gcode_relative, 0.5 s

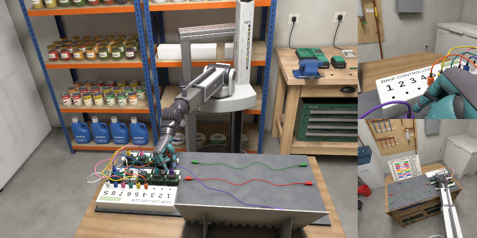R 739 -349 91, 52 28 -80, 53 -84 5, 8, tips 15 29 122, 15 67 123, 6 36 87, -9 31 78, -18 33 70. Base. Camera 1678 -334 925, -84 4 -54, 9 99 -7

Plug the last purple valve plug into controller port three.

G91 G1 X19.5 Y55.1 Z63.3 A0.1 B0.2 C2.4 S0.0
M100 (thumb) 0.7 7.2 -2.8
M100 (index) 1.3 -8.1 -2.2
M100 (middle) 0.0 -1.3 -2.9
M100 (ring) 0.5 0.3 -1.2
M100 (little) 0.7 -1.0 -2.0
